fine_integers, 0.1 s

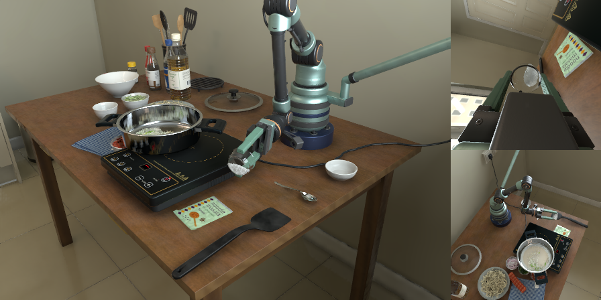R 416 136 125, 94 31 -12, -6 -20 -98, 62. Camera 948 721 556, -57 -69 -45, -76 65 -3
41615,13609,12465,-15521,9360,-10452,6156

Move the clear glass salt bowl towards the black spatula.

41622,13612,12483,-15518,9372,-10469,5160
